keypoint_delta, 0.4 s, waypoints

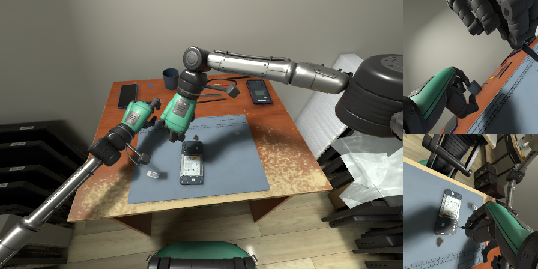R -61 412 310, -14 97 21, -41 14 -90, 1, tips 13 35 124, 21 50 123, 4 52 123, -9 33 67, -19 34 62. L -160 434 427, 24 63 74, -37 76 -53, 11, tips 17 -29 106, 18 -65 108, 7 -44 74, -10 -40 66, -21 -39 60. Base. Head 0 44. Camera 1259, 0 80 60, 100 0 0

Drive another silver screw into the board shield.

R506502506482500486493499492t499503499i500499500m500498499r500499501l500500500 L500500500498504497501498502t500501500i500500500m500500500r500500500l500500500 B500500500 E500500
